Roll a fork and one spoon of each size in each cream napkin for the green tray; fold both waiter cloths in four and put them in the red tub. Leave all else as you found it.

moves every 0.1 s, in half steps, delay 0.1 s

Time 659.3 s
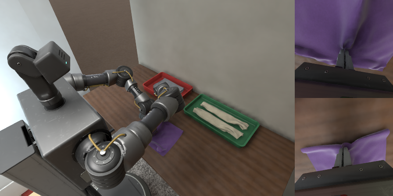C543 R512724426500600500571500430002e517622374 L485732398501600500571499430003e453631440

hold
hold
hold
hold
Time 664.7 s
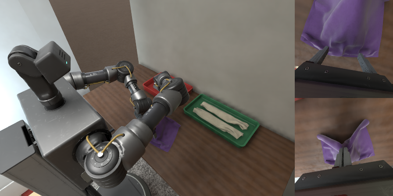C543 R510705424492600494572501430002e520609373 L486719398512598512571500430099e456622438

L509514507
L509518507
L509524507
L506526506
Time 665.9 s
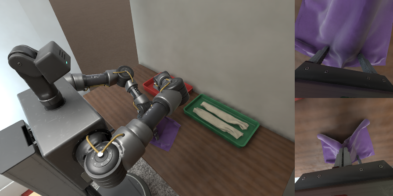C543 R510705424492600494572501430002e520609373 L489730401513598512571499430093e455630438

hold
L500500500500500500490
L500500500500500500490
hold
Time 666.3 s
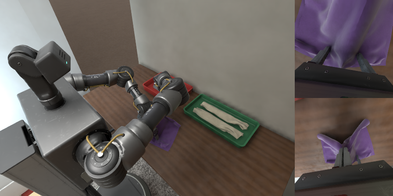C543 R510705424492600494572501430002e520609373 L489730401513598512571499430086e455630438

hold
L500500500500500500490
L500500500500500500490
L500500500500500500490
hold
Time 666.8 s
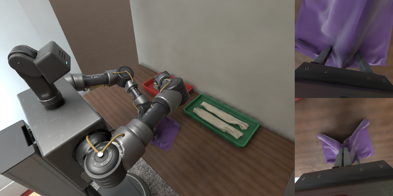C543 R510705424492600494572501430002e520609373 L489730401513598512571499430073e455630438

L500500500500500500492
hold
hold
hold
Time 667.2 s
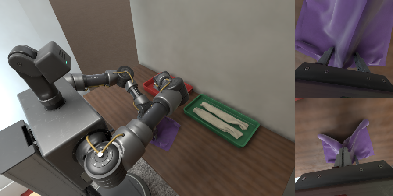C543 R510705424492600494572501430002e520609373 L489730401513598512571499430065e455630438

L498500498500500500490
L498498498500500500490
L500498500500500500503
hold
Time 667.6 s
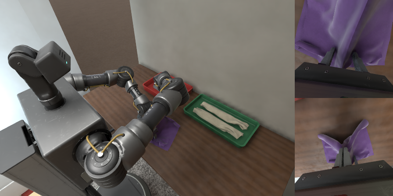C543 R510705424492600494572501430002e520609373 L489730400513598512571499430055e455630438

L500500500
hold
L500500500500500500490
L500500500
hold
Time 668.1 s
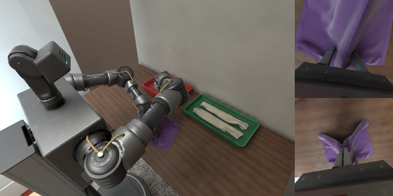C543 R510705424492600494572501430002e520609373 L489730401513598512571499430058e455630438

hold
hold
hold
L500500500500500500495
hold
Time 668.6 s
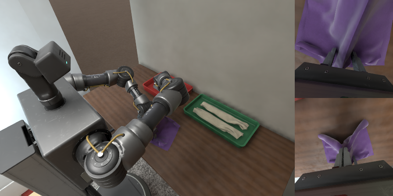C543 R510705424492600494572501430002e520609373 L489730401513598512571499430048e455630438

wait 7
L500502500
hold
L500504500
hold
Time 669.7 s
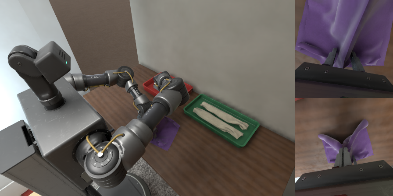C543 R510705424492600494572501430002e520609373 L489731401513598512571499430043e455630438

hold
L500502500500500500508
hold
L502502498500500500514
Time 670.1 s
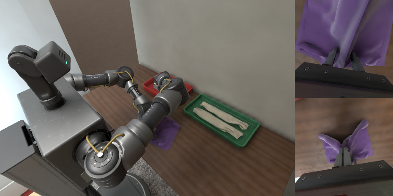C543 R510705424493600494572501430002e520609373 L489731401513598512571499430043e455631438

hold
L504502496500500500506
hold
L502502496500500500506
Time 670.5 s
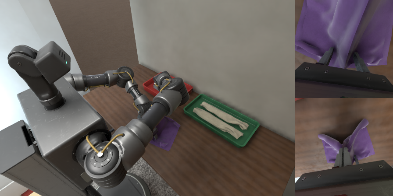C543 R510705424493600494572501430002e520609373 L489731400513598512571499430062e455631437

L502502498
L502502498500500500507
L502502498
L502502498
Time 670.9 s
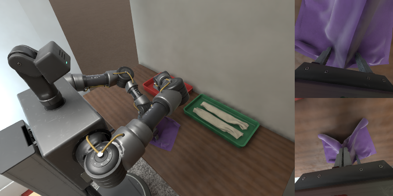C543 R510705424493600494572501430002e520609373 L490731400513598512571499430075e455631437

L502502498
hold
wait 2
L500500498500500502494
L500496498500500502490
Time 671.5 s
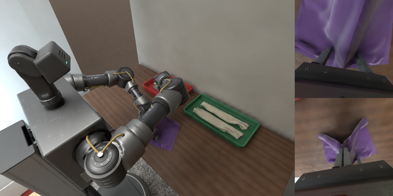C543 R510705424493600494572501430002e520609373 L490731400513598512571499430075e455631437

L500492498
L500488498500500500490
L500486498500500500490
L500488498500500500490
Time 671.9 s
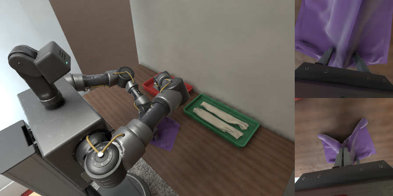C543 R510705424492600494572501430002e520609373 L490730399512599512571500430065e456630436

hold
L500498500
hold
L500498500500500500493
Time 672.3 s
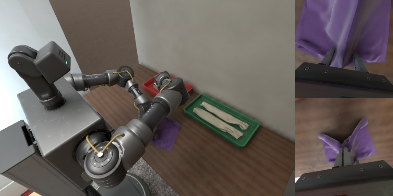C543 R510705424493600494572501430002e520609373 L490728399512599512571499430055e456629437

hold
hold
hold
L500500500502500500490
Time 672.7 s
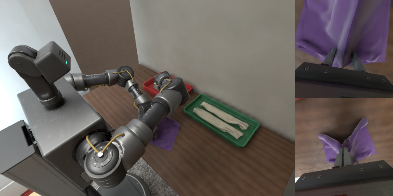C543 R510705424492600494572501430002e520609373 L490728399512599512571499430048e456629437

hold
hold
hold
L500500500500500500490
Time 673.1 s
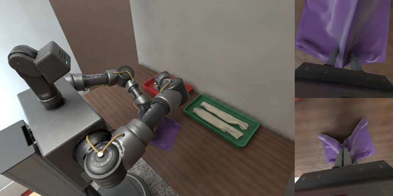C543 R510705424492600494572501430002e520609373 L490728399512598513571500430038e456629436

L500500500500500500490
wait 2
L500498500500500500490
L500498500500500500490
L500498500500500500490
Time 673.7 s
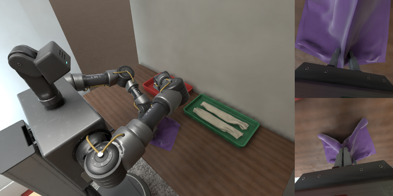C543 R510705424492600494572501430002e520609373 L490728399512598513571500430028e456629436

L498500500500500500496
L498500500500500500503
hold
L500500500
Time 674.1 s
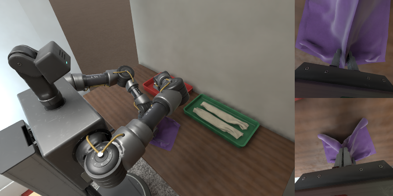C543 R510705424492600494572501430002e520609373 L490728399512598512571500430021e456629436

L500500500500500500493
hold
hold
hold
hold
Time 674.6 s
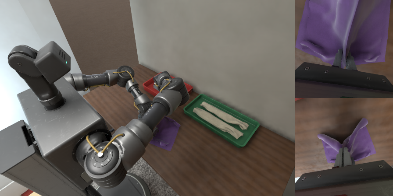C543 R510705424492600494572501430002e520609373 L490728399512598512571500430014e456629436

hold
hold
L500500500500500500503
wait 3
L500500500500500500497
hold
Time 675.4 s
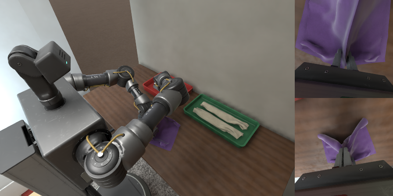C543 R510705424492600494572501430002e520609373 L490728399512598512571500430017e456629436

hold
hold
L500498498500500500493
L500498498500500498493
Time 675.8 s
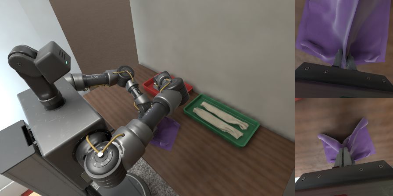C543 R510705424492600494572501430002e520609373 L490728399512598512571500430007e456629436

L500500500500500498495
hold
hold
hold
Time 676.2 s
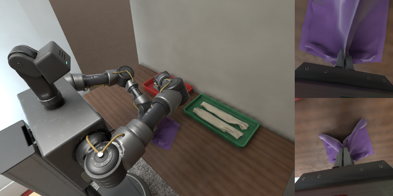C543 R510705424492600494572501430002e520609373 L490728399513598512571499430003e456629437

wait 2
R500496500 L500494500498500502500
R500492502 L498488500
R502486502 L498478500498498502500
R504482504500498500500 L498470498498498502500
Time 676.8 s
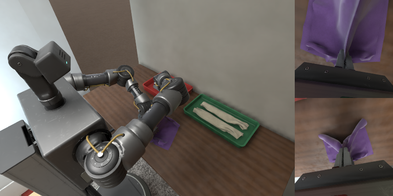C543 R510704424492600494572501430002e520609373 L490727399512599511571499430003e456628437

R506478504 L498462498496498504500
R506478504 L498460498496498504500
R504478504498498500500 L498460500496498504500
R504476506 L498460498496498504500
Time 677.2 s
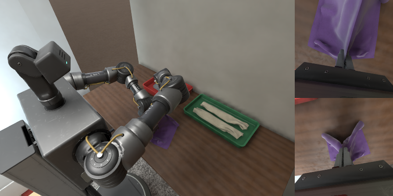C543 R511701425493600494572501431002e520606373 L490721399510599510572500431003e456624439

R504476506 L496460498496498504500
R506474504 L496458500496500504500e501456510
R506474504500502500500 L496456502494502504500e503442508
R508472501500504500500 L498454504496504504500e502440506
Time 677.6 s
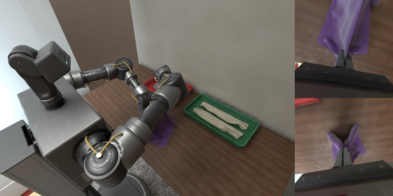C543 R512697426493599493573500431002e519603374 L489713399508599508573500431003e456619440

R508470501500506500500 L496452504496506504500
R508470501500508500500 L494452506496506504500
R508468501500508500500 L495450508496508504500
R506468504498508498500 L494452506496508506500
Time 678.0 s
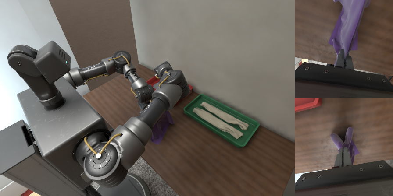C543 R514690426492599493570500428002e520600373 L488703400505600505570500429003e456609442

R506468502498508498500 L496450506496508506500
R506470502500508500500 L496450506496508506500e493450509
R508470501500508500500 L497450508496508504500e490438507
R508468501500508500500e496472498 L496452506496508504500e490440505
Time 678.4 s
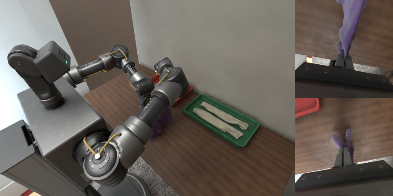C543 R515685426492599493566500425002e520597373 L487694402502600502566500425003e454601444

R506468504498508498500e490470501 L495454508494510504500
R506466506500510498500e492470501 L493452513494510504500
R505470508500512498500e490478503 L491454519494512504500
R505470508500514500500 L492454523496514504500
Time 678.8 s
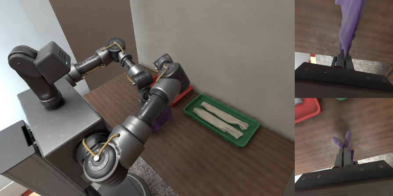C543 R516679427493599493562499422002e519592373 L487686403499600499562500422003e452592446

R505472508498516500500 L492460523496516504500
R505472508498514500500 L492462521496514504500
R504478506498512498500e486482505 L493470515496510504500
R502484504e492480501 L495478512498508502500
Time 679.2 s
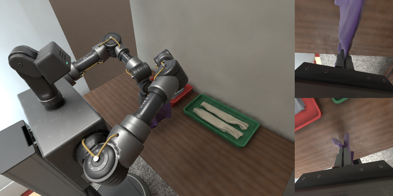C543 R517673428492599493554498416002e517589373 L485678407496600497554499416003e448586450

Re496484498 L496490506
R500498500500502500500
hold
hold
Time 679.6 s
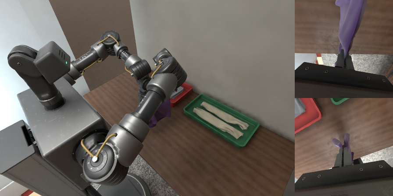C543 R517672429492599493552497415002e515586374 L484676409496600496552499414003e446584451

hold
hold
hold
hold
hold
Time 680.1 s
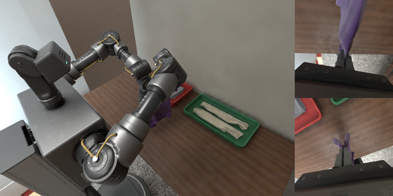C543 R517672429492599493552497414002e515586374 L484676409496600496552499414003e446584451

hold
hold
hold
hold
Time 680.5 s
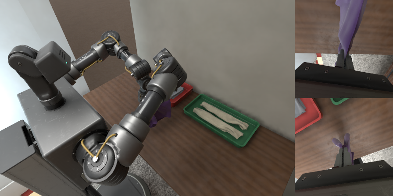C543 R517672429492599493552498414002e515586374 L485676409496600496552499414003e446584451

hold
hold
hold
R500498500
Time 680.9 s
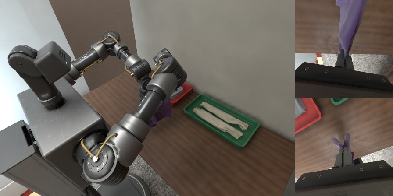C543 R517672429492599493552498414002e515586374 L485676409496600496552499414003e446584451

R502496500504500496500 L502502500502500496500
R502494502507500491500 L504504502505500492500
R504488502511500483500 L508510505511500483500
R504484504514500477500 L513514509516500475500
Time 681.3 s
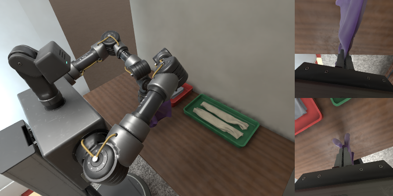C543 R518672429495600494552498414002e517585372 L485676409498600497552499415003e446584451

R506480506518500473500 L515518511520500470500
R506478506520498470500 L515518511520500468500
R506478506522498470500 L515518511522500468500
R506478506522500470500 L517518511522500468500
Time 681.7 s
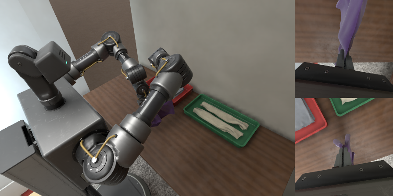C543 R519668430511599505552498414002e520580369 L488679411515599509552500415003e447585450

R506478506522500470500 L521518512522500466500
R506476504520500470500 L523518514520500466500
R506476504520500468500 L527516518520500466500
R506474506520500468500 L530514520520500468500
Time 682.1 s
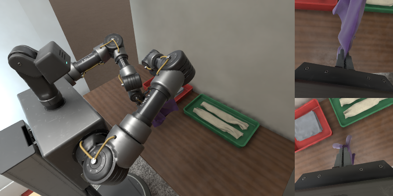C543 R520664431530594518552500415002e520575366 L491683413535591521552500415003e450587447

R506476506520500466500 L532512522522500468500e529520462
R506474504520500466500 L534512522520500466500
R504476504520500468500 L534512520520500466500e526540468
R504476502518500471500e457478517 L532512520518500471500e522556478
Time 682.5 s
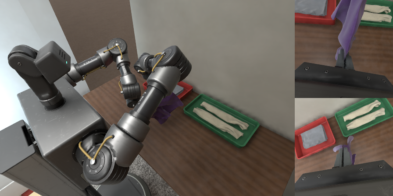C543 R521660432548582530552500415002e516572368 L497685417553579532552500415003e455592441

R504482504514500477500e455476517 L523508514516500477500e517556483
R504486502509500483500e459478515 L517504511511500483500e511542489
L508502505e506524496
R500496500502500496500 L504502504504500496500
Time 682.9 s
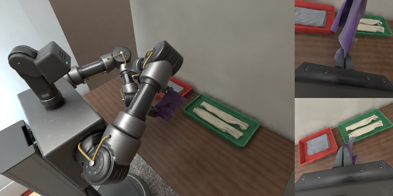C543 R522656432560571537552500415002e509568371 L502687420564566539552500415003e458601438

hold
hold
hold
hold
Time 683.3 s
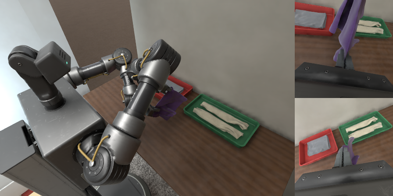C543 R522656432561569538552500415002e508567371 L503687420566564540552500415003e458602437

hold
hold
hold
hold
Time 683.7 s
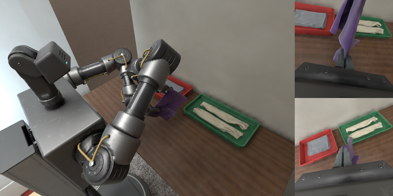C543 R522656432561569538552500415002e508567371 L503687420565564540552500415003e458602437

hold
hold
hold
hold
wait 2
